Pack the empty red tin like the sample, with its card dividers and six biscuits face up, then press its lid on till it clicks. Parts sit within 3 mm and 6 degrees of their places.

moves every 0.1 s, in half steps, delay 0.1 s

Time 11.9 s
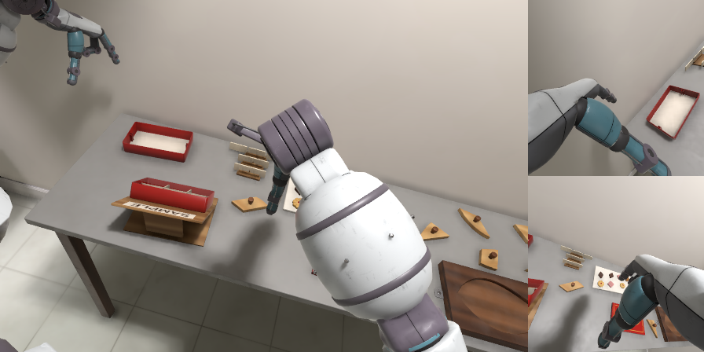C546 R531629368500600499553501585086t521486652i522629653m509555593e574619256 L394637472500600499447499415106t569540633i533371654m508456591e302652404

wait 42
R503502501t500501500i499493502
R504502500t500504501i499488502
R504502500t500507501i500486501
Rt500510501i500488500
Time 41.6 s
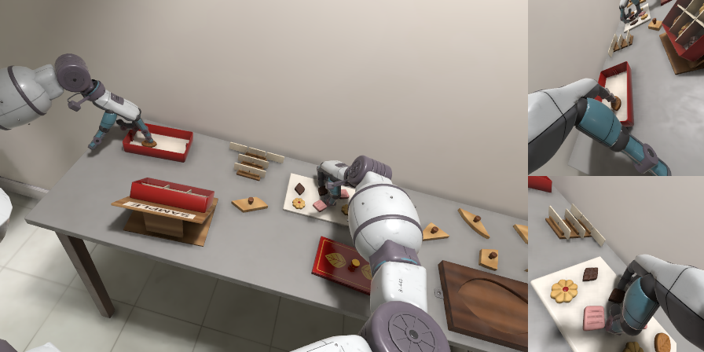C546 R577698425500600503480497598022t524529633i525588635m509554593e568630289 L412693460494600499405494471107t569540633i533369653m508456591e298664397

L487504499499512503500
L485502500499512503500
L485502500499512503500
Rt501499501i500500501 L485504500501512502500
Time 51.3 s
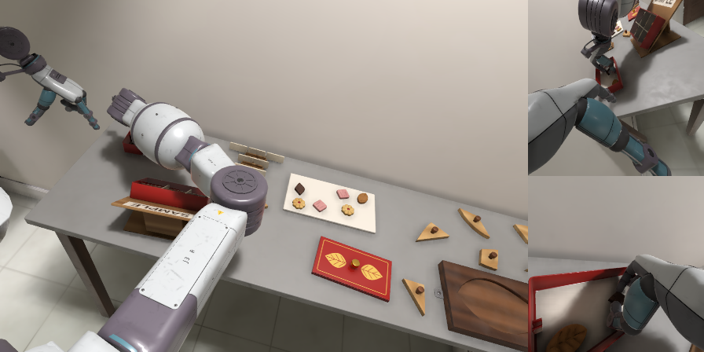C546 R449700460502600501580497560012t524535633i526579635m509555585e504635359 L372681462493600500400493493106t569540633i533370654m508456591e274637383

R500506500
Rt500499500i500502500
Rt500498500
Rt500497500i500503500
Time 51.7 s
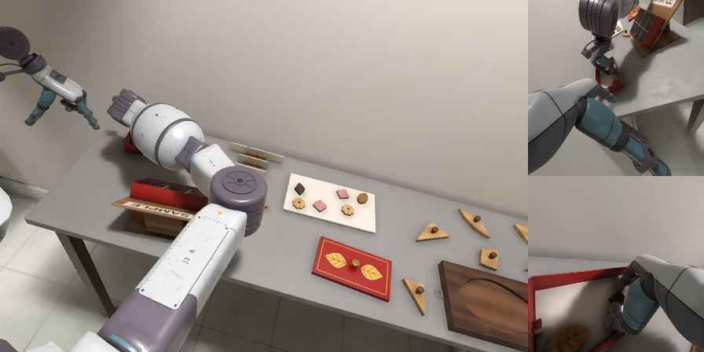C546 R449700461502600501580498560014t524534633i526581635m509555585e504635359 L372681462493600500400493493106t569540633i533370654m508456591e274637383

Rt500497500
Ri499502500
Rt500498500
R500496500
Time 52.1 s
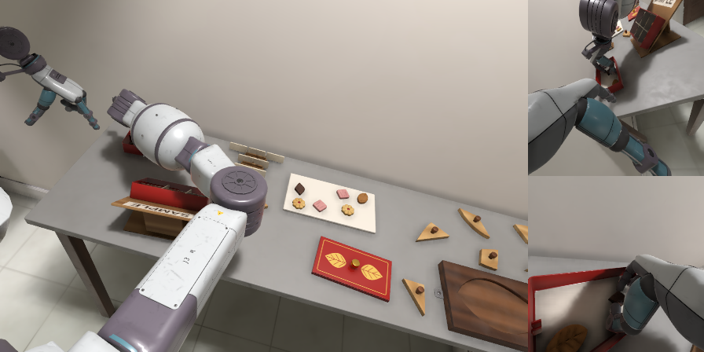C546 R449700460502600501580498560018t524531633i526583635m509555585e504635359 L372681462493600500400493493106t569540633i533370654m508456591e274637383

R500480500
R500460500t500501500
R500436500t500502500m500500504
R510426498500496500500t500503500m500500506e516458496
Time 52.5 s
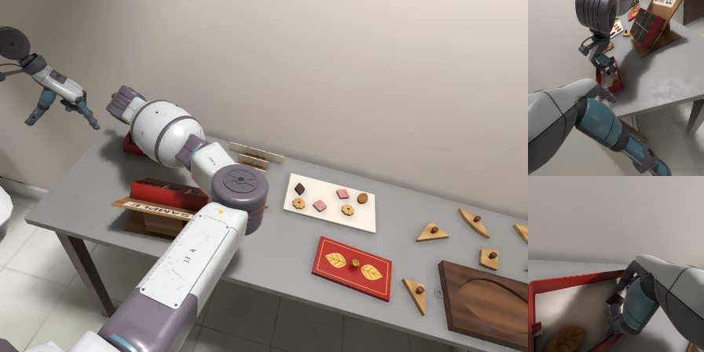C546 R449694460502600501580497560018t524530633i526583635m509555585e504632359 L373681462493600500400493493106t569540633i533370654m508456591e274637383

R550450495502484499500m500500506e555464475
R588478492502474499500t500501500m500500504e589480453
R608496490502468499500e599494442
R610498489504466498500m500500502e600496433
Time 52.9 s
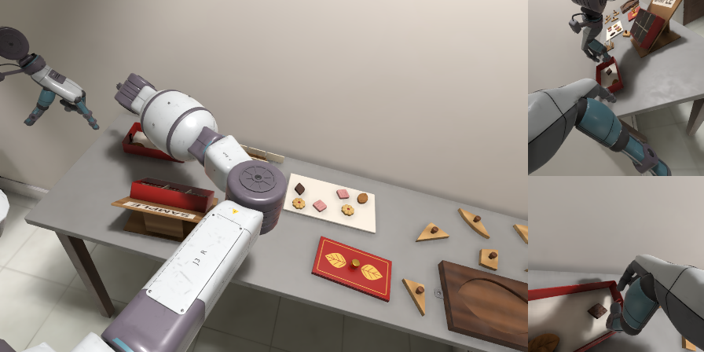C546 R461685459503600503571496571016t524532633i526583635m509554592e520626350 L372681462493600500400493493106t569540633i533370654m508456591e274637383

R608500488504466498500e596498428
R607498486502468499500e588500425
R607502482502468499500e583502423
R608502478502470499500e579504418
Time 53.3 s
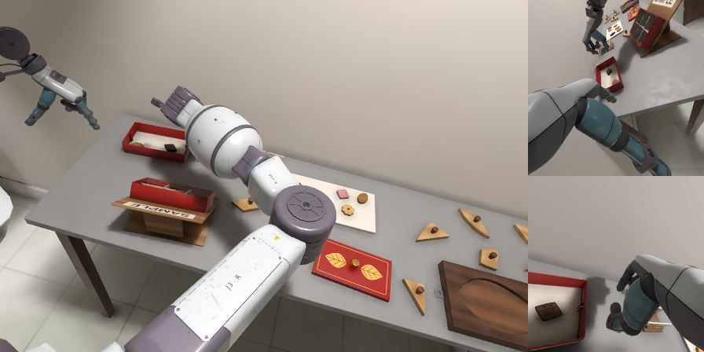C546 R485685457503600506551493586016t524532633i526583635m509554593e540626335 L372681462493600500400493493106t569540633i533370654m508456591e274637383

R608504473502470499500e571506419
R605502472503472501500e565502417
R603504466501472502500e558502420
R601504463500474500500e552504420
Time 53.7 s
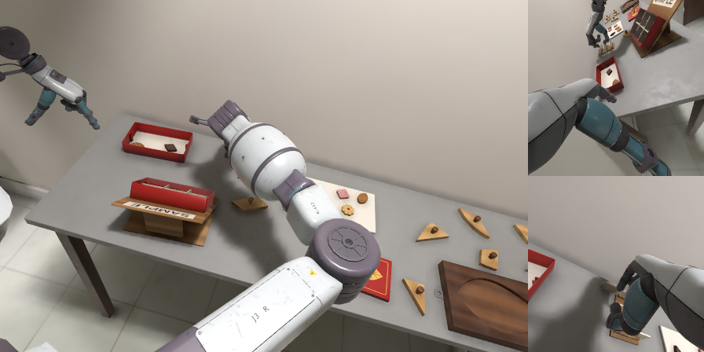C546 R505685452503600508532492594016t524532633i526583635m509554593e551626321 L373681462493600500400493493106t569540633i533370654m508456591e274637383

R601504461500476500500e546504423
R600506459501476502500e540504429
R603506460500476500500e535504432
R601504463500478500500e528504441 L504500500
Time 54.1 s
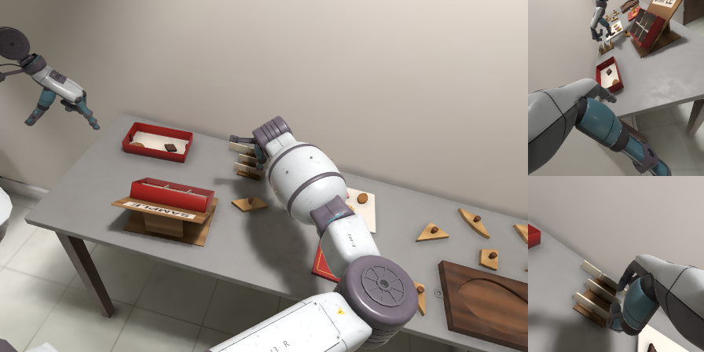C546 R530687442501600508511492599016t524532633i526583635m509554593e563627301 L372681462493600500400493493106t569540633i533370654m508456591e274637383

R602506465498480501500e522506448 L515502500
R603510466498480501500e517510456 L532506500
R604510470498482501500e512510467 L553506502
R604510470498482501500 L572506503
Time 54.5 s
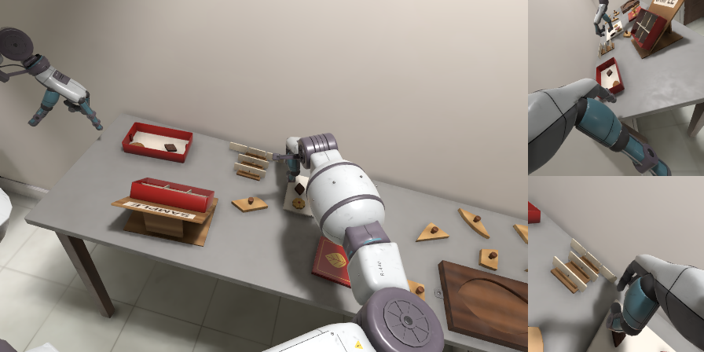C546 R549687435500600508497492600016t524532633i526583635m509554593e567628293 L376681462493600500400493493106t569540633i533370654m508456591e276641385

R603508473497484499500 L590508504
R604510475497484499500 L599506505500500500500
R606510478497484499500 L601506504
R606512478496486500500e493508514 L600504502
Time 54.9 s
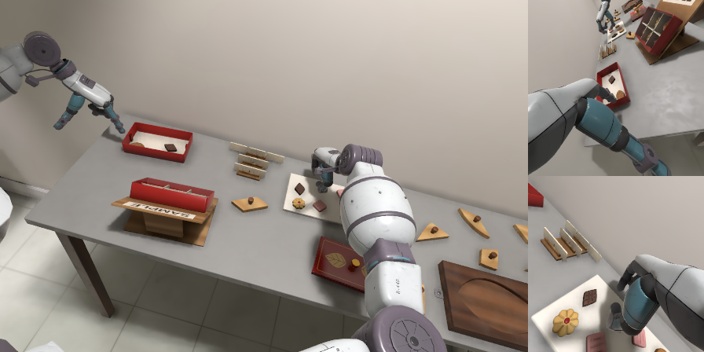C546 R572689429499600506484493599016t524532633i526583635m509554593e568632288 L395683462493600500400493493106t569540633i533370654m508456591e290655394

R604510479495486498500 L600506502
R602508480497486497500 L597510504
R595510483497488499500 L588514503
R583510486497488499500 L577514503
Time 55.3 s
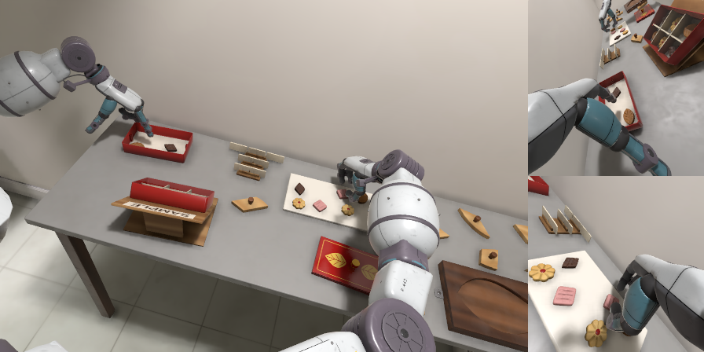C546 R598691423498600504472496596016t524532633i526583635m509554593e564636297 L419685463493600500400493493106t569540633i533370654m508456591e312666405

R560506488497492497500 L555512503
R538502493497496497500 L535508501
R518498497 L517502499
R504498498499498498500
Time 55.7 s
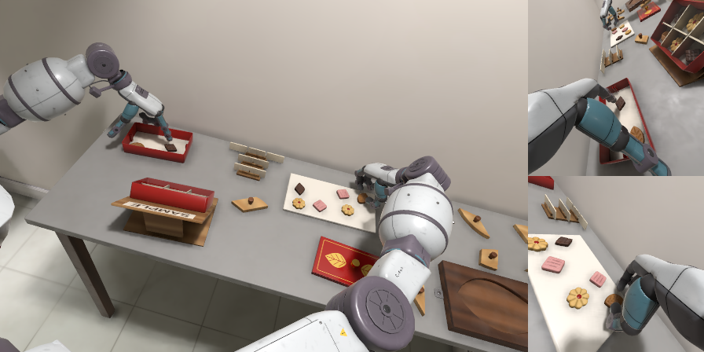C546 R610693421498600503467497594016t524532633i526583635m509554593e560635305 L430687464493600500400493493106t569540633i533370654m508456591e320668408

hold
hold
Rt500498500i500502500 L501508497
Rt500495500i499506500 L502516495499500498500
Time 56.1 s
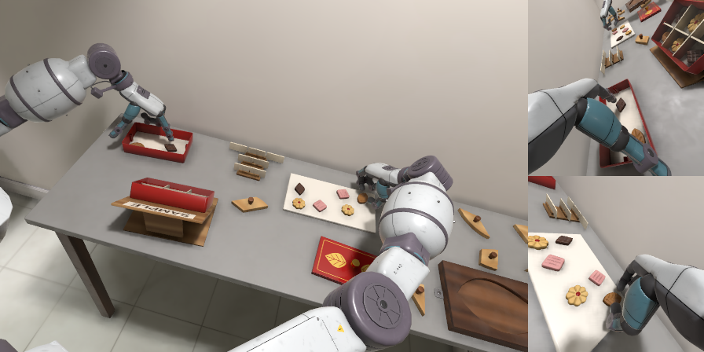C546 R610693421499600502466497594016t524532633i526583635m509554593e560635305 L430687464493600500400493493106t569540633i533370654m508456591e320668408

Rt500494500i499506500 L503522492
L503524492e494502496
L502520495
L499514498
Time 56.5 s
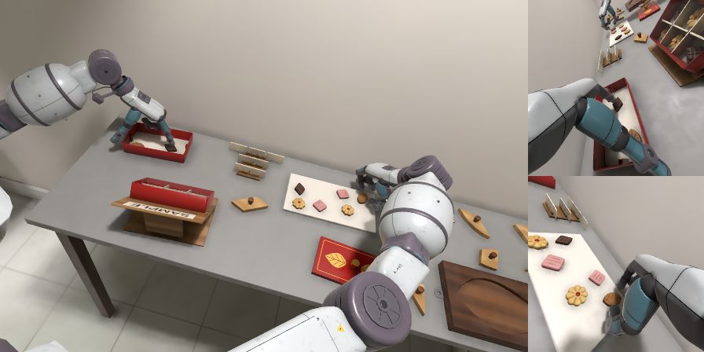C546 R610693421499600502466497594025t524527633i525589635m509554593e560635305 L431691462494600500400494493106t569540633i533370654m508456591e319670407

L498508496498498501500
L499504492498494501500
L499504487500492500500
L498504486501490502500
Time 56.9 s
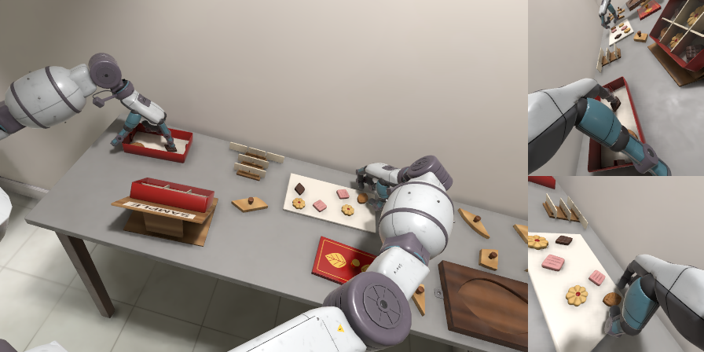C546 R610693421499600502466497594025t524526633i525590635m509554593e560635305 L431693461494600499401494491106t569540633i533370653m508456591e317670405

L497502482501490502500
L497504482499490503500
L497504482498488501500
L497504482498488501500
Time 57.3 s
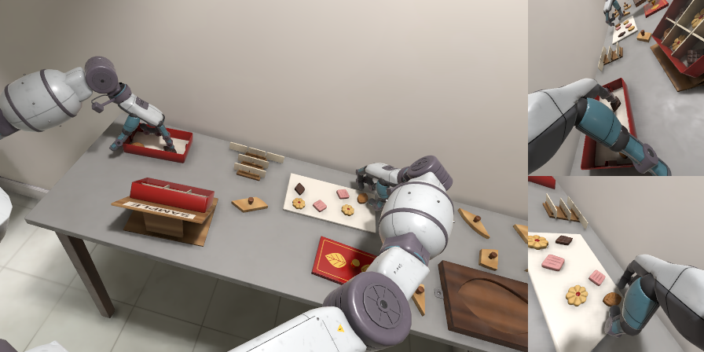C546 R610693421499600502466497594025t524526633i525590635m509554593e560635305 L431693457494600499401494484107t569540633i533370653m508456591e315670404

L497502486501492502500
L498502490501494502500
L503504490499494503500
L508504493499492503500
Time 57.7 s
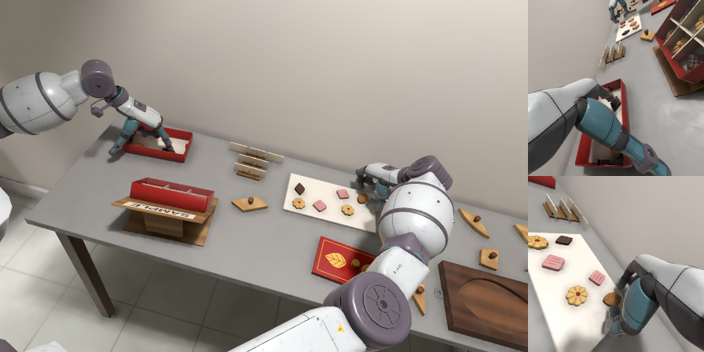C546 R610693421499600502466497594025t524526633i525590635m509554593e560635305 L430693454494600499403494477107t569540633i533370653m508456591e312670403

L511502491498492501500
L515502489498490501500
L517504489501488502500
L517502489501488502500
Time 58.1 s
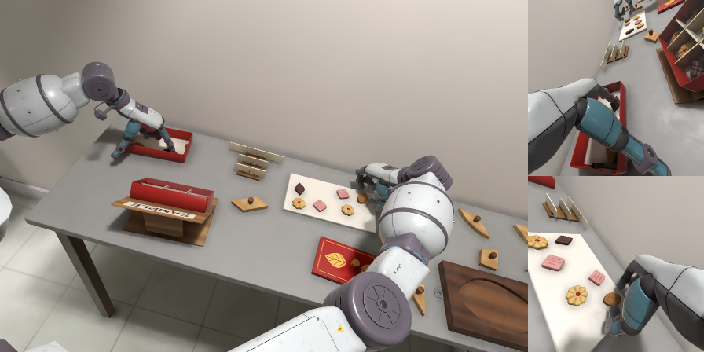C546 R610693421499600502466497594025t524526633i525590635m509554593e560635305 L433693452495600497405494470106t569540633i533370653m508456591e313671403

L515502489501490502500
R501502502 L513504490499490503500
R500508500500504500500 L512504493498492501500
R499516498501506497500 L508502494500494500500
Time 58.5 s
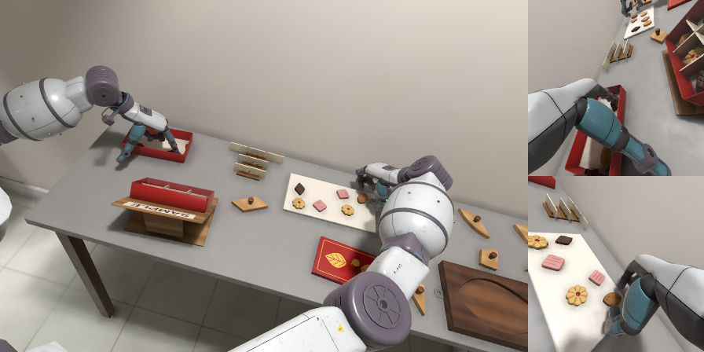C546 R610693421499600502467497594025t524526633i525590635m509554593e561636304 L436693450494600497408494462106t569540633i533370653m508456591e315672403

R501520497501506497500
R502520499e503504492 L502500499
R498520501 L500496500
R499514503 L500492500
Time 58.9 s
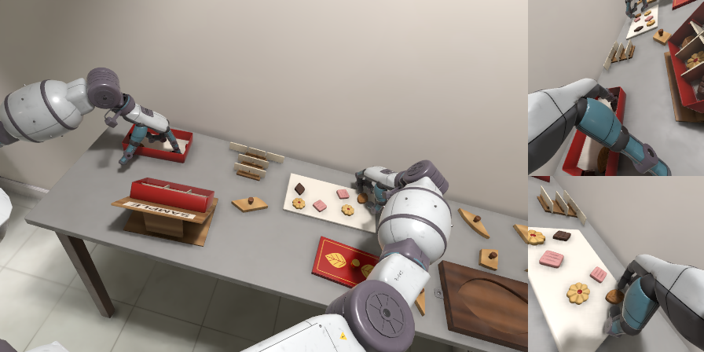C546 R610697421500600503470498595025t524526633i525590635m509554593e562637302 L437693449495600497408494460106t569540633i533370653m508456591e315673403

R500508500 L500492500
hold
hold
hold
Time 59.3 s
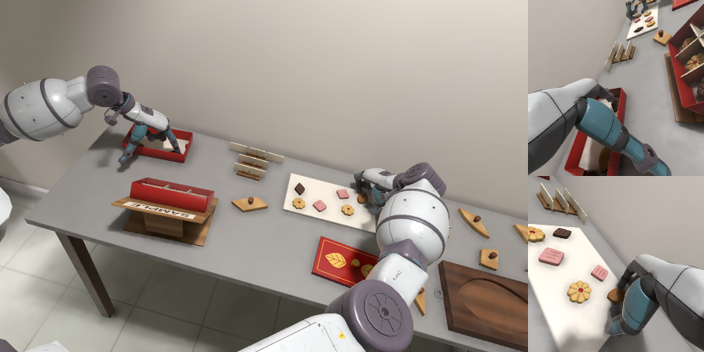C546 R610698421500600503470497595025t524526633i525590635m509554593e562638302 L437691449494600497408494460106t569540633i533370654m508456591e316672404

Rt500503500i501497500
Rt500505500i501495500
R500502500
Ri500495500
Rt500502500i500496500
Ri500496500
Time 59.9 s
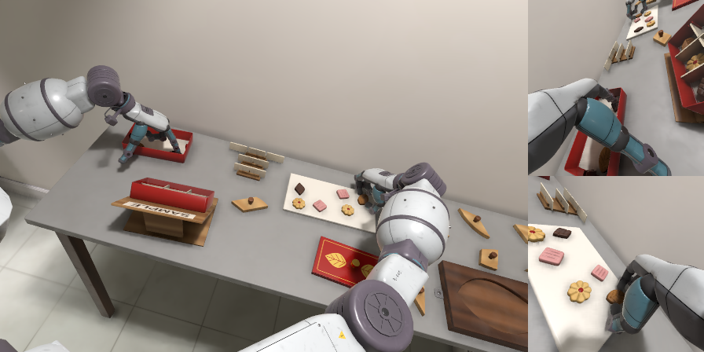C546 R610698421500600503470497595018t524531633i526584635m509554593e562638302 L437691449494600497408494460106t569540633i533370654m508456591e316672404

Rt500498500i500499500
Rt500499500m500500497
Rm500499496
Rt500503500i500498500
Rm500500496
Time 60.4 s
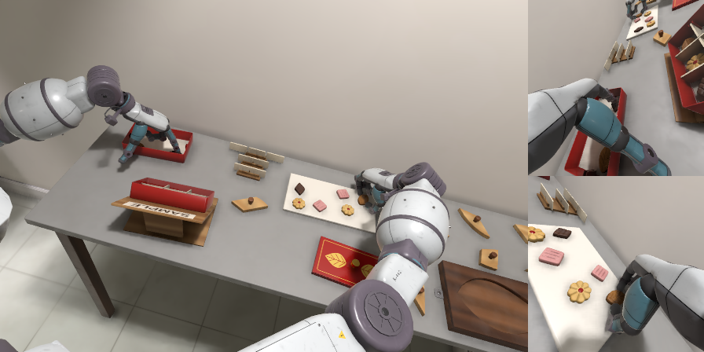C546 R610698421500600503470497595017t524530633i526583635m509554590e562638302 L437691449494600497408494460106t569540633i533370654m508456591e316672404

hold
R500504500i500497499m500500497
Rt500502499m500500498 L500492500
R500502500 L500480500
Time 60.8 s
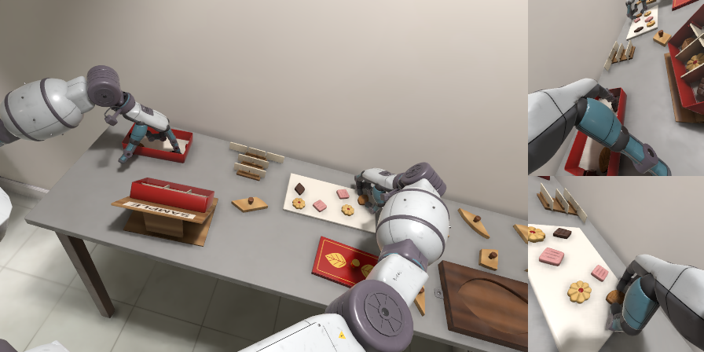C546 R610698421500600503470497595016t524532633i526582635m509554586e562638302 L437691449494600497408494460106t569540633i533370654m508456591e316672404

L490470502
R500500500 L470464501
R500498500 L442470502
R500494500 L415486503
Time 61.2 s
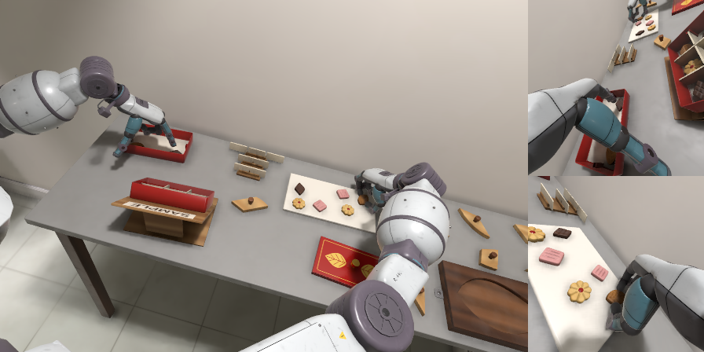C546 R610698421500600503470497595016t524532633i526582635m509554585e562638302 L430684449494600497408494460106t569540633i533370654m508456591e310668403

R500490500 L398494505
R498486501 L394496505e401442454
R500484500 L393494503
R500482500 L393494503
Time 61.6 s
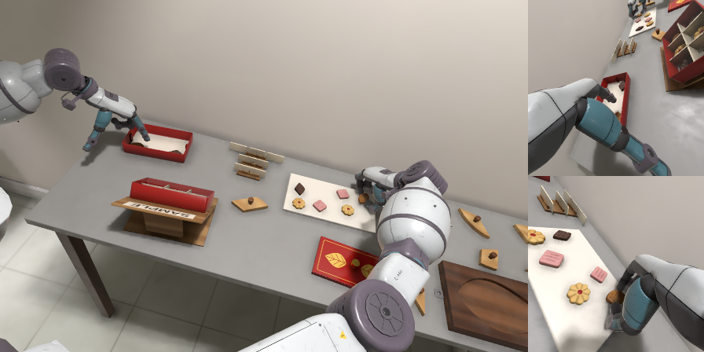C546 R610696421500600503470497595016t524532633i526582635m509554585e562637302 L410683450495600498408494460106t569540633i533370654m508456591e294660396

R500476500 L396496504
R501468502 L400498504
R496462502500502500500 L408498503
R478458505498506501500 L419496503
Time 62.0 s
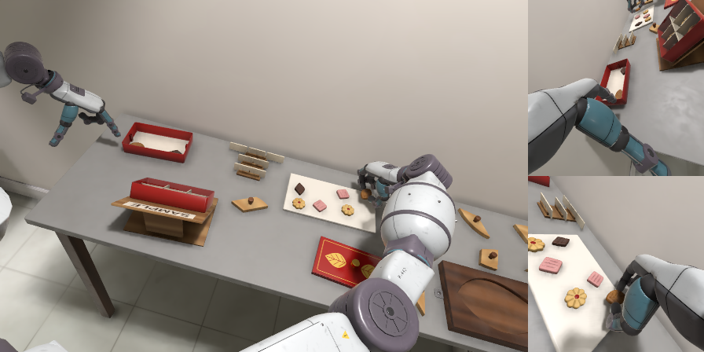C546 R609689421500600503471497596016t524532633i526582635m509554585e563634301 L385682451494600497408494460106t569540633i533370654m508456591e271631380

R456460509498510501500 L432496502
R427476517500516500500e522482454 L449496502498500501500e482404473
R406494523501522502500e520484453 L467498503
R397502527501522502500e513486464 L484500502
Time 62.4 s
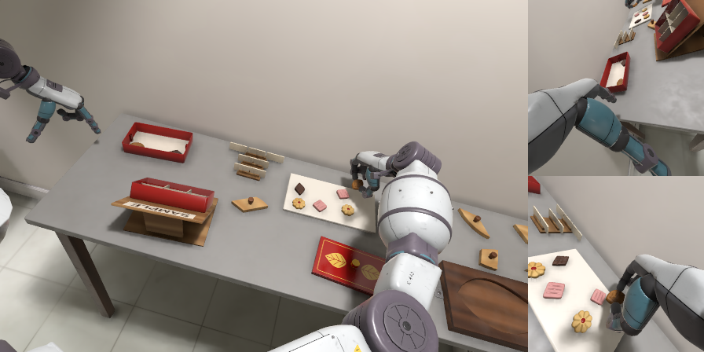C546 R598684423500600502480498598016t524532633i526582635m509554585e565631295 L375681451494600497408494460106t569540633i533370654m508456591e267611374

R397498527503522501500
R396500525501522502500
R398498525501524502500 L502500499
R396500525501522502500e496476512
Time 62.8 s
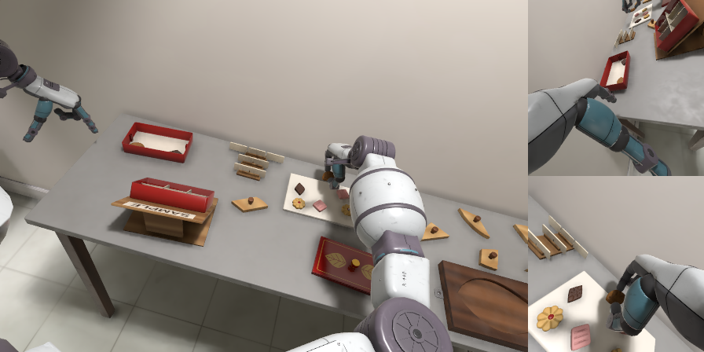C546 R575683430500600502497498600016t524532633i526582635m509554585e568627290 L373681451494600497408493460106t569540633i533370654m508456591e266608373

R396502525501522502500
R396500525500522500500
R398502525500524500500
R398502527501524502500e483486542
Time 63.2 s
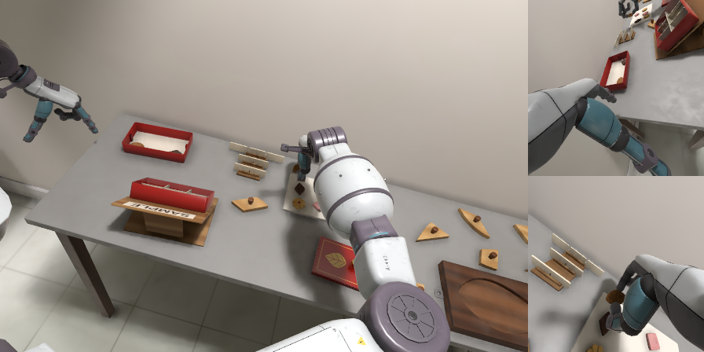C546 R549684436501600502517498599016t524532633i526582635m509554585e565623296 L373681451494600497408493460106t569540633i533370654m508456591e266608373

R398502525500522500500e479486548
R396500525500522500500e473492556
R396504525500524500500e469496562
R397504527500524500500e463496567
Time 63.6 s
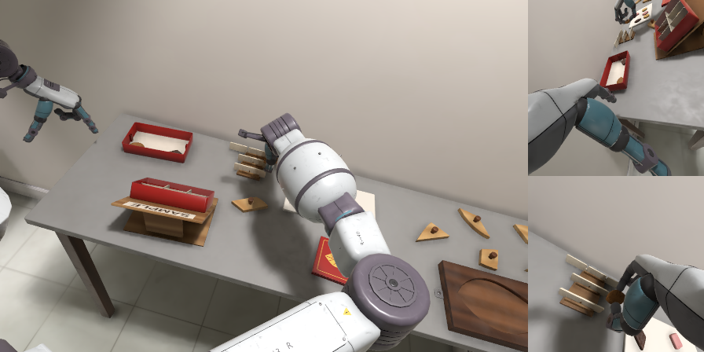C546 R530684440501600502532497595016t524532633i526582635m509554585e562621304 L373681451494600497408493460106t569540633i533370654m508456591e266608373

R396502525500522500500e459498569
R396500525500522500500e453496571
R397506523498522501500e447500576
R398502527500524500500e439498579
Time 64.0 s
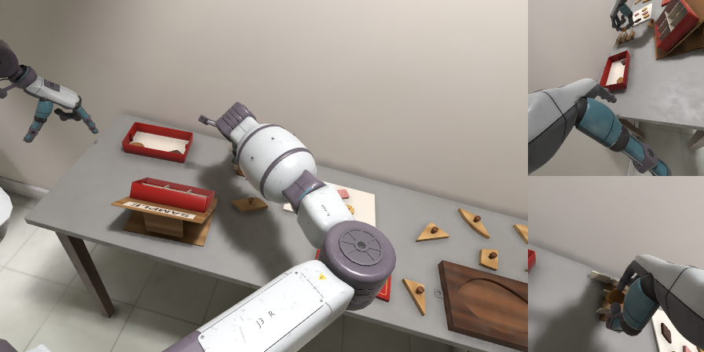C546 R504685447501600502550498587016t524532633i526582635m509554585e550621323 L373681451494600497408493460106t569540633i533370654m508456591e266608373

R398506525500524500500e436502576
R396506525500522500500e430502576
R396506525500522500500e425502574
R398506525499522498500e414504576
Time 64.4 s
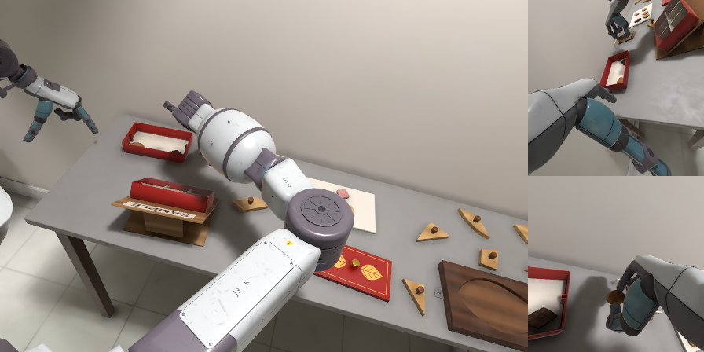C546 R482686452501600502565498576016t524532633i526582635m509554585e535621340 L373681451494600497408493460106t569540633i533370654m508456591e266609373

R398506525499522498500e412506571
R400508524500522500500e410508565
R410508522500520500500e413508557
R421506519500518500500e420508548
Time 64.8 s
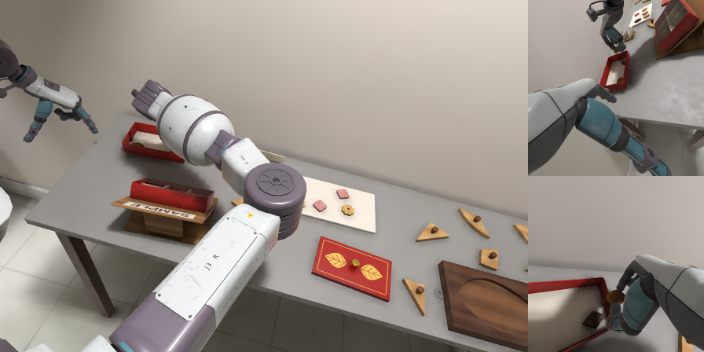C546 R463687457501600501575498566016t524532633i526582635m509554585e520622351 L373681451494600497408493460106t569540633i533370654m508456591e266608373

R435506516500514500500e435508535
R451504513502510499500
R469502508502508499500
hold
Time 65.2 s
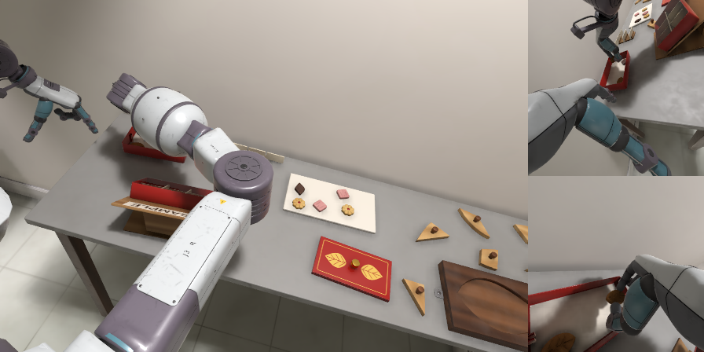C546 R450689460502600502581498558016t524532633i526582635m509554585e506624359 L373681451494600497408493460106t569540633i533370654m508456591e266608373

R497500499
hold
R500500500
R498502501
R497510497497496499500
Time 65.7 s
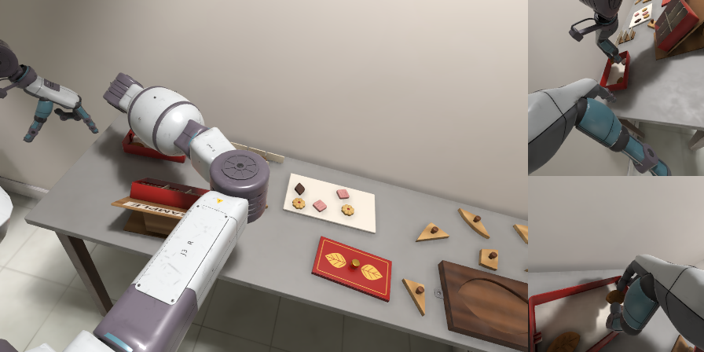C546 R449689461502600502582497557016t524532633i526582635m509554585e504625360 L373681451494600497408493460106t569540633i533370654m508456591e266608373

R496520495
R498528496500498500500e503534497
R499532498e501546497
R500534500e499538498
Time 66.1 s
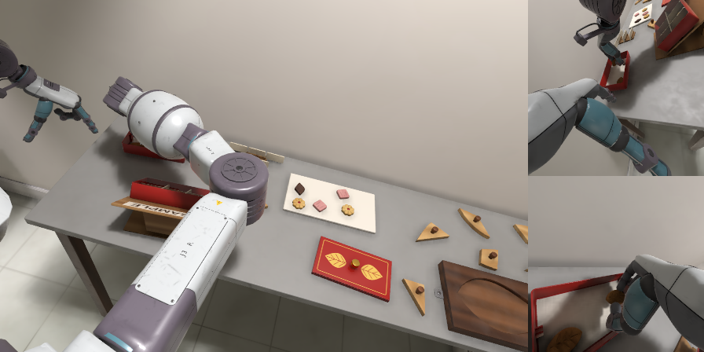C546 R448692460502600501581498559016t524532633i526582635m509554585e504628360 L373681451494600497408493460106t569540633i533370654m508456591e266608373

R500530500
R500524500
R500516500
R500508500
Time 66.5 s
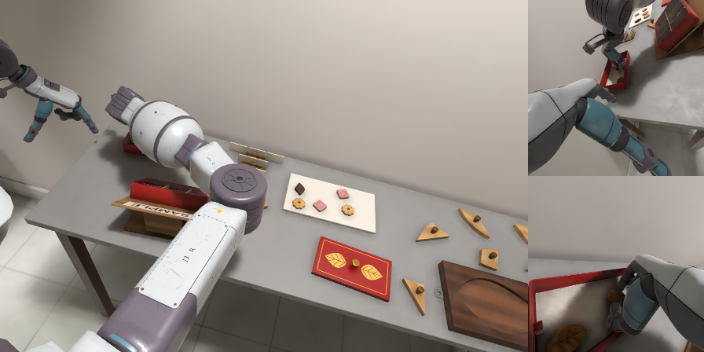C546 R448699460502600501581498559016t524532633i526582635m509554585e503635359 L373681451494600497408493460106t569540633i533370654m508456591e266608373

hold
hold
Rt500501500
Ri500499500
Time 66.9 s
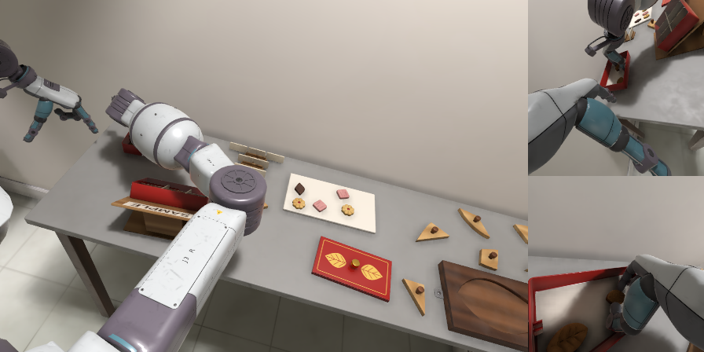C546 R448700460502600501581498559016t524532633i526582635m509554585e503635359 L373681451494600497408493460106t569540633i533370654m508456591e266608373

Rt500500499i500501500
Rt500499500
hold
Rt500498500i500501500
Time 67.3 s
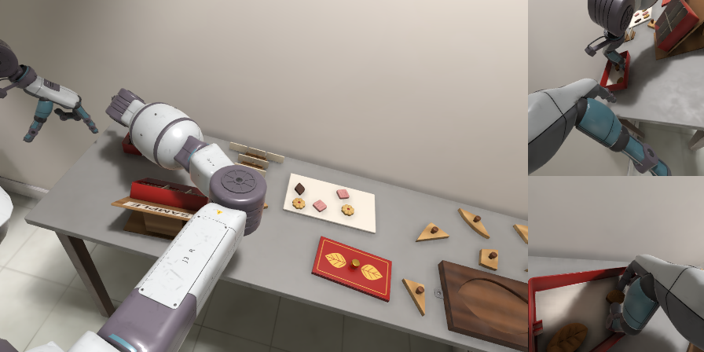C546 R448700460502600501581498559017t525531633i526584635m509554585e503635359 L373681451494600497408493460106t569540633i533370654m508456591e266608373

Rt500497500i500502500
hold
hold
R500498500
hold
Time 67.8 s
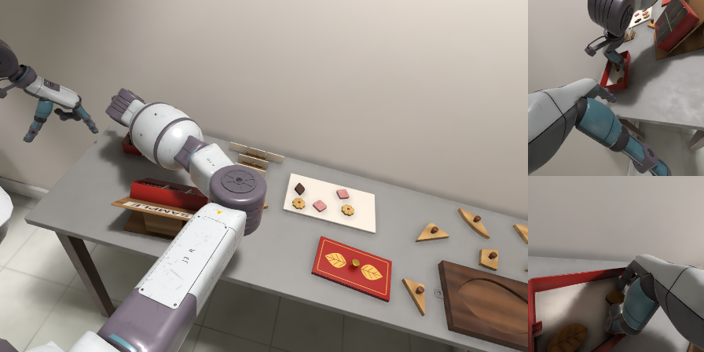C546 R448700460502600501581498559021t525528633i526586635m509554585e503635359 L373681451494600497408493460106t569540633i533370654m508456591e266608373

R500488500t500501500i500501500m500500502
R500474500m500500505
R500458500m500500506
R499448498e503468501
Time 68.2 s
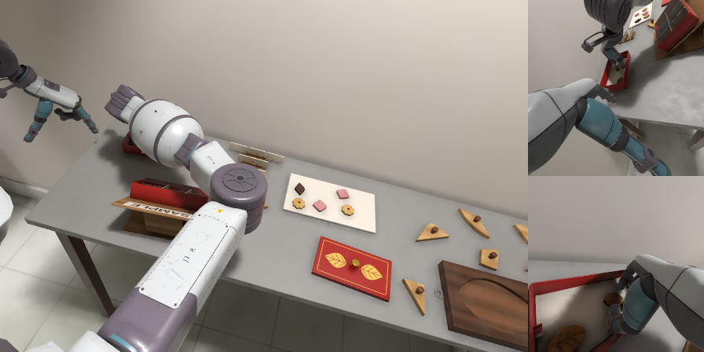C546 R448694460502600501581497559020t524529633i525586635m509554590e504632359 L373681451494600497408493460106t569540633i533370654m508456591e266608373

R500444500m500500503e503464501
R500446500e501468502
R500458500
R500470500
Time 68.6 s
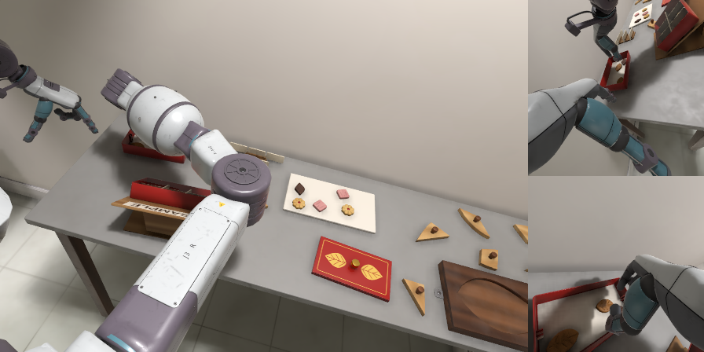C546 R448684460502600501581497559020t524529633i525586635m509554593e504627359 L373681451494600497408493460106t569540633i533370654m508456591e266608373

R500484500
hold
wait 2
R503500501
R507500501
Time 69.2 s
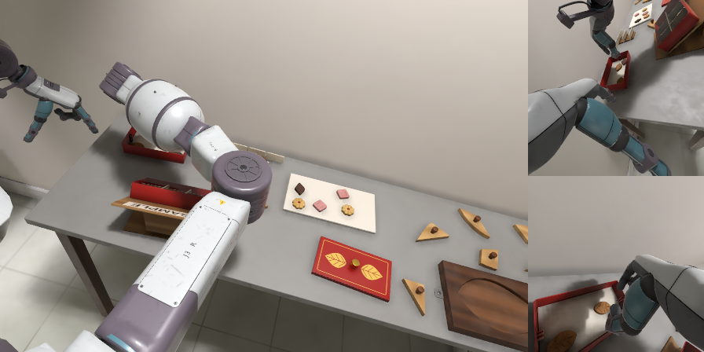C546 R448681460502600501581498559020t524529633i525586635m509554593e504625359 L373681451494600497408493460106t569540633i533370654m508456591e266608373

R515500500
R528502499500498500500e519494492
R543502500e531490485
R556502499498496501500e539492480
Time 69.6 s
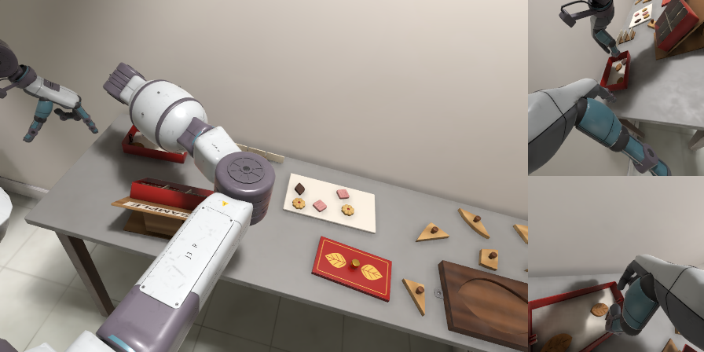C546 R452681460502600501580497559020t524529633i525586635m509554593e507624358 L373681451494600497408493460106t569540633i533370654m508456591e266608373

R566502499498494501500e543492478
R576500497500494500500e550490473
R586500493500494500500e557488466
R595502489498494501500e563488459
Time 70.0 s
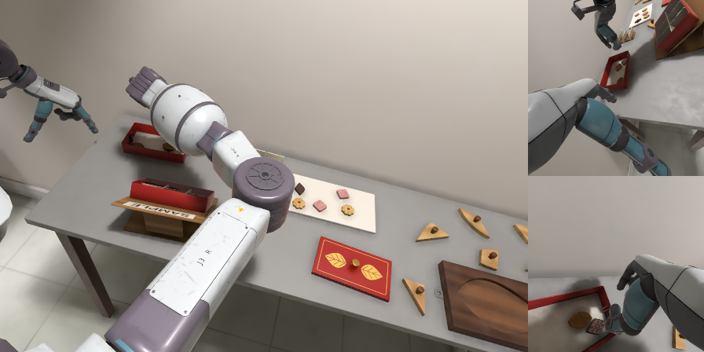C546 R466682459502600500578498562020t524529633i525586635m509554593e516622353 L373681451494600497408493460106t569540633i533370654m508456591e266608373

R602502486498494501500e565488454
R609500481500494500500e568488449
R612498478500494500500e569484441
R613500471498492501500e566486440
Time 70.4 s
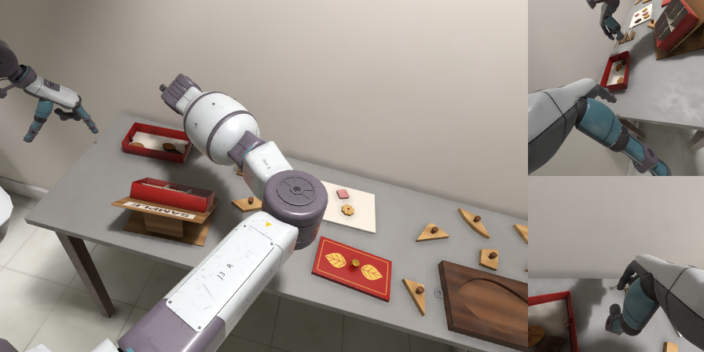C546 R491682456503600500575498566020t524529633i525586635m509554593e534619340 L373681451494600497408493460106t569540633i533370654m508456591e266608373

R614498466500492500500e568488433
R612500463500492500500e565484428
R611500459500494500500e562486425
R605496455500494500500e558490424
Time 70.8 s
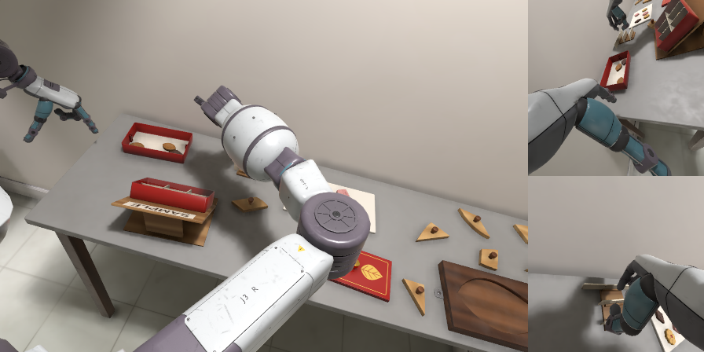C546 R516682448503600499571499571020t524529633i525586635m509554593e549615324 L373681451494600497408494460106t569540633i533370654m508456591e266608373

R598500453500494500500e551488425
R591498454501494502500e546486427
R584498452501494502500e542492429
R578500453502494499500e538498430
